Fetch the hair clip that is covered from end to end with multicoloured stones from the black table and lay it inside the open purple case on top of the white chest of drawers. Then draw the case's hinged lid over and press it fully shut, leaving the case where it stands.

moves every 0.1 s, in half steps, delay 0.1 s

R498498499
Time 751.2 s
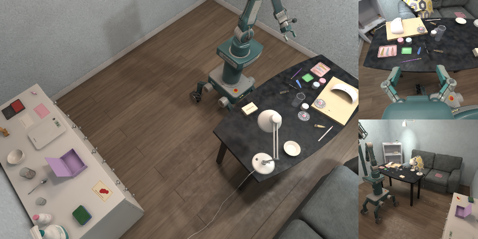C562 R690801571544550426416493446070

R503502493501498503500
R512508483503496508496
R523520464507492518500
R533532445511484529496
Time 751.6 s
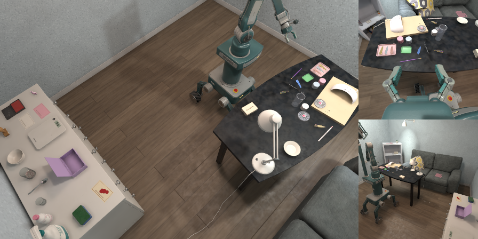C562 R693804567542556429419488443066

R537540431511478534500
R537544422513474534497
R530546417514472533500
R523546414515468531497
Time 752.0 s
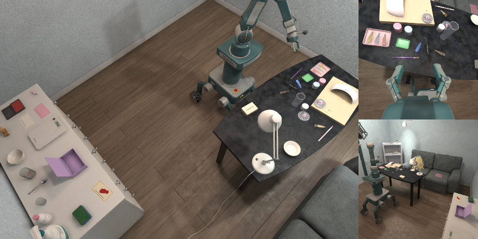C562 R701814551538572442435476427060

R513548412515464526500
R506548413514462522497
R496548415516460518500
R487546415517458512496
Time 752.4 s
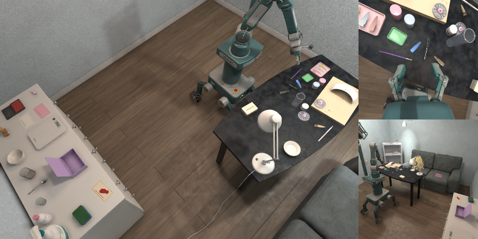C562 R703825532537585463463477410054

R478544422515460507500
R476540432512462503500
R473536438512464499497
R464540438512462492500
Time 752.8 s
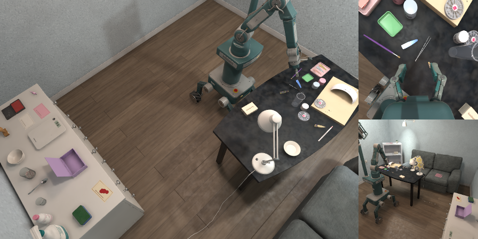C562 R698835517543589485492487401047

R456546441512458488496
R456550447511458485500
R456552456512462483500
R461556469511470485500
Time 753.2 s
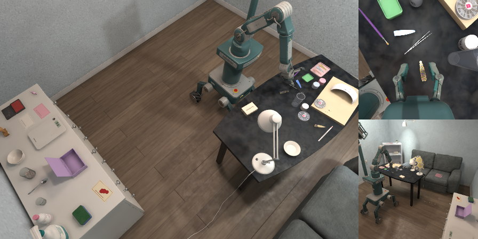C562 R689846505554584508521496402043

R470552480509478489500
R482540487508486493500
R490524493505494498497
hold
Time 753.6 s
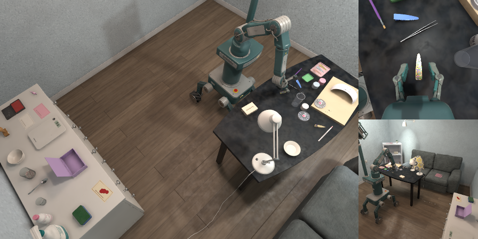C562 R685856502557579520532500405041

R499500502
hold
hold
hold
hold
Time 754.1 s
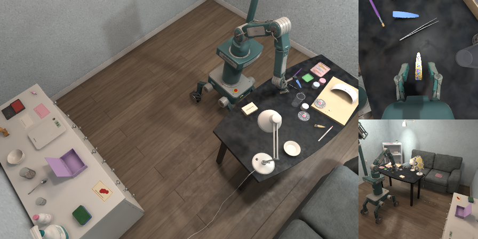C562 R685856502557580520532500405040

hold
R497496501
R497494501
R497494501
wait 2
R497502501500502500500
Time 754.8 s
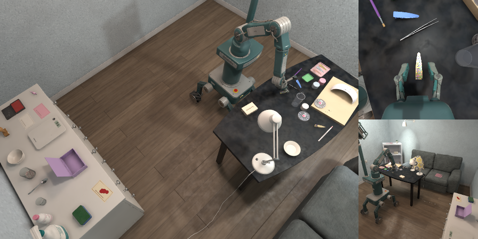C562 R685856502557580520532500405040

R496510500500504500500
R493518501500504500500
R493522501500504500495
R496520500
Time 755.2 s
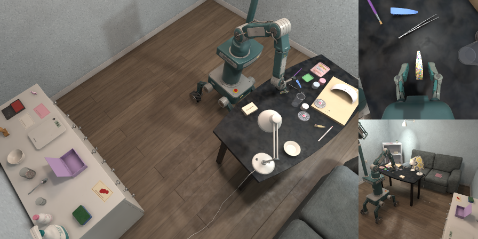C562 R684860502558580518529501404038

R498516499498502499494
R497512501
R497506501500500500500
hold
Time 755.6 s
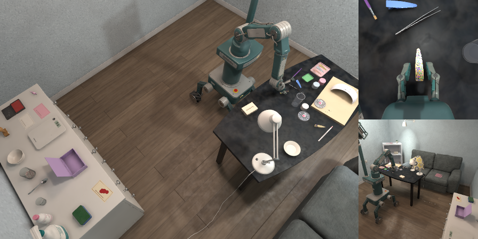C562 R684863502558580517528500404032

hold
hold
R499498502500500500479
hold
hold
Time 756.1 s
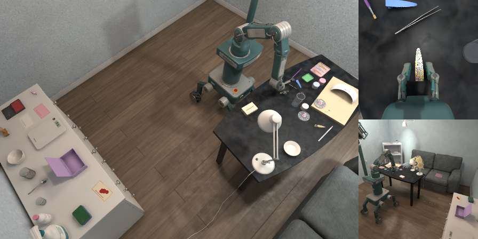C562 R684863502558580517528500404018

hold
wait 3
R498496499500500500490
hold
hold
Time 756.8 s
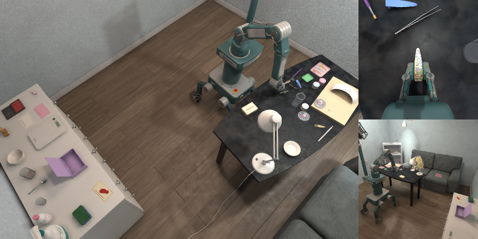C562 R684863502558580517528500404016

R499498502
hold
hold
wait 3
R497486501
